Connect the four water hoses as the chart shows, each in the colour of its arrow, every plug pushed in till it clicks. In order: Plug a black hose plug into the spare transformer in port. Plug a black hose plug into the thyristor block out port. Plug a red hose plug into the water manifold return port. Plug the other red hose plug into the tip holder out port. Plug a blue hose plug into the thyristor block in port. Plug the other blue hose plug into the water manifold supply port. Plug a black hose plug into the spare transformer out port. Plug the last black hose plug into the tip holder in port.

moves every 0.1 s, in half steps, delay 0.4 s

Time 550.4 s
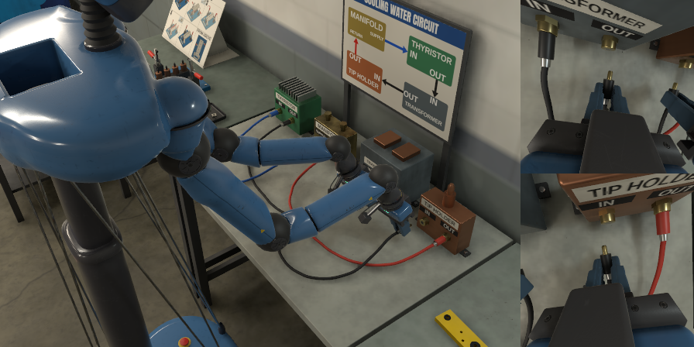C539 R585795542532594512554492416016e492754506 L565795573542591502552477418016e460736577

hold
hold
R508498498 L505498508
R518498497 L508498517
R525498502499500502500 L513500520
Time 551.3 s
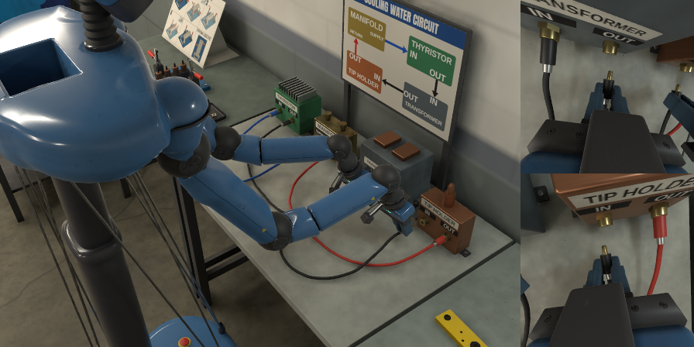C539 R587795542532594512554492416016e496752507 L566795575542591502552477418016e463734578

R517498511 L517498511
R512498507 L514498509
hold
hold
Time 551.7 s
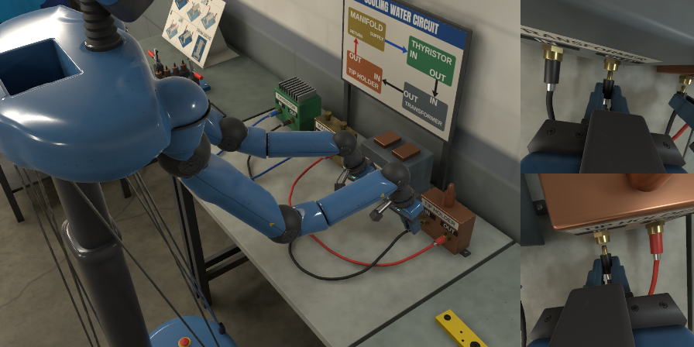C539 R593795544532594512554492416016e501749509 L571795579542591502553477418016e468726580

R515500510 L516500508
R520498513 L523498512
R524500515 L525498513
R527500517 L525498513e526446504
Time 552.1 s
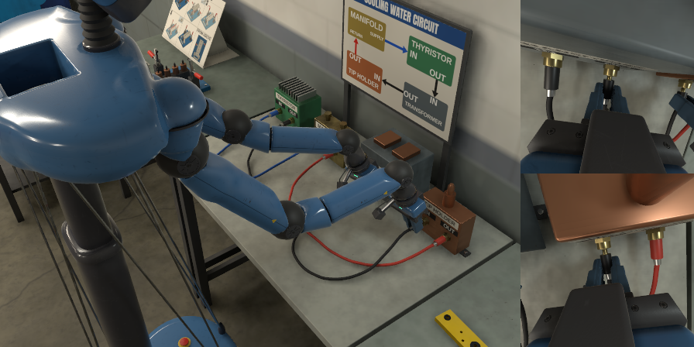C539 R594795545531594511554493416016e502748510 L572795580541591501552477418016e470724580

R525500516 Le512470503
hold
hold
L518498509
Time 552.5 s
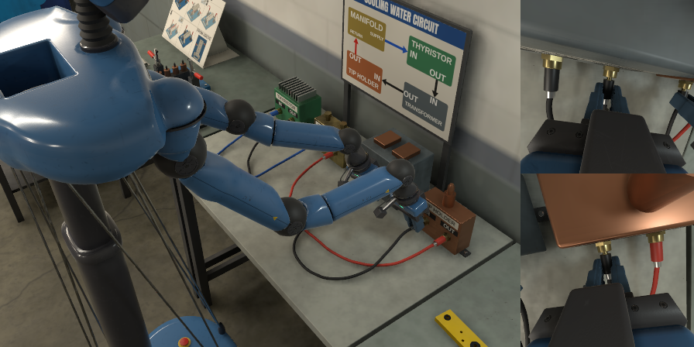C539 R595795545530595511554493416016e505745511 L572795580540592501553478418016e476712580

hold
R514500509 L514500504e477548499
R507500504 L503498499e456590496
R500500500 L493498496
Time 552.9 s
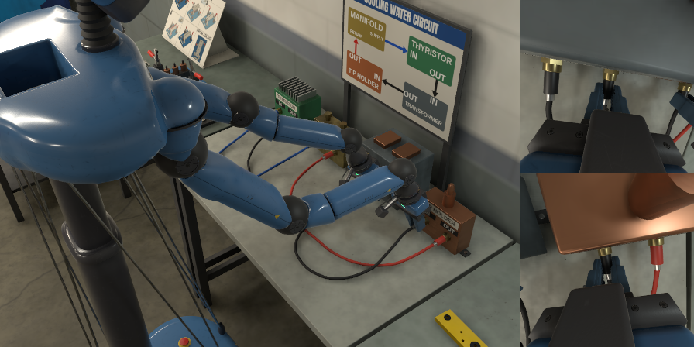C539 R596795546530595511554493416016e505745511 L573795581540591501553478418016e477711581

R497498498 L488498493499500497500
R497498498 L488498493
hold
hold
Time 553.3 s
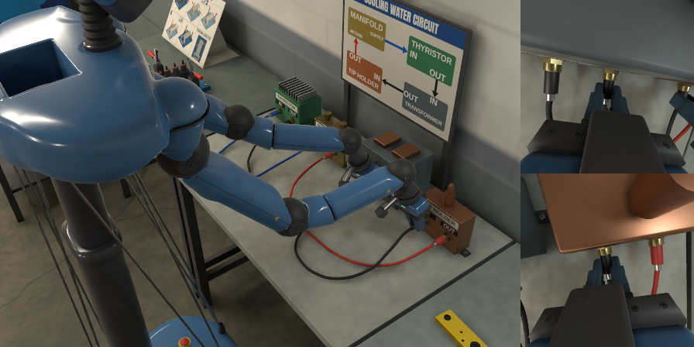C539 R596795546531594511554492416016e503747510 L573795581542591502552477418016e470724580

R496498500
L497496498500500500500 B500500500
hold
hold
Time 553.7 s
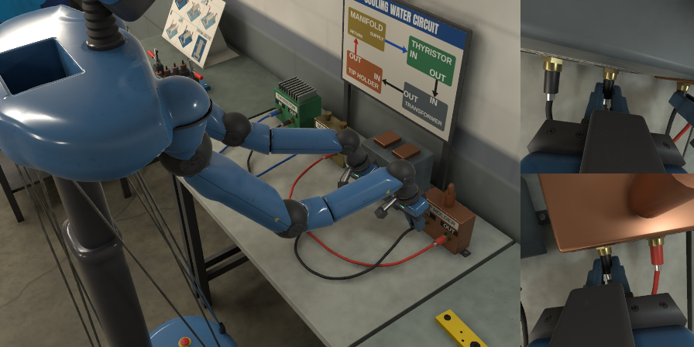C539 R596795546532594512554492416016e502747510 L573795580543590502552476418016e468726580

R496498500
L498498499
hold
hold
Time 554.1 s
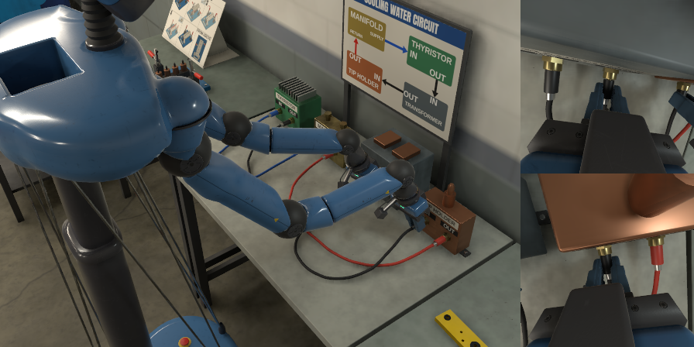C539 R596795546532594512554492416016e502747510 L573795580543590502552477418016e469726580

hold
R496498500500500500533 L493498496500500500533
L490498494499500502500
R497498498
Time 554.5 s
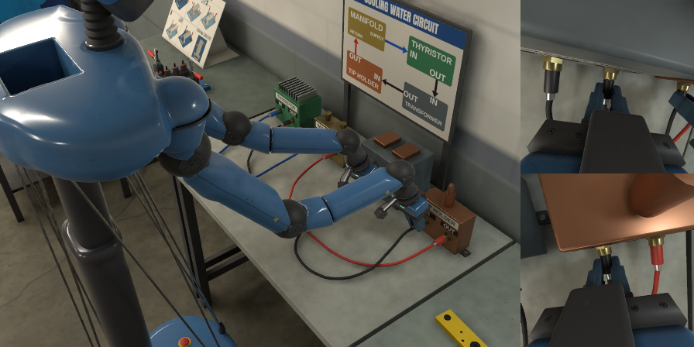C539 R596795546532594512554492416016e502747510 L573795580543590502552477418016e469725580

R498498499
hold
hold
R500498500 L500498500
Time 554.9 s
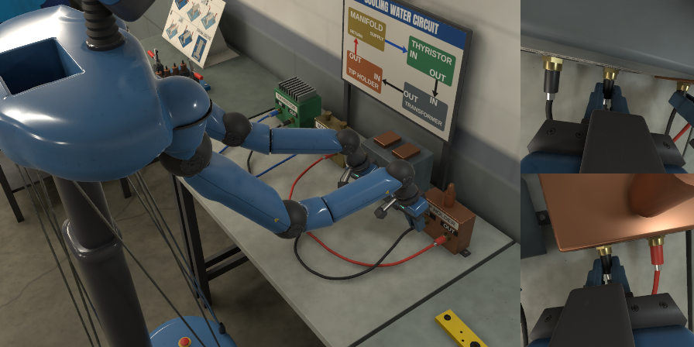C539 R596795546532594512554492416016e502748510 L573795580543590501553476418017e468726580

R500494500 L499494502
R494484498 L489480502
R486470496 L477466502
R475456491 L456456505503500499500
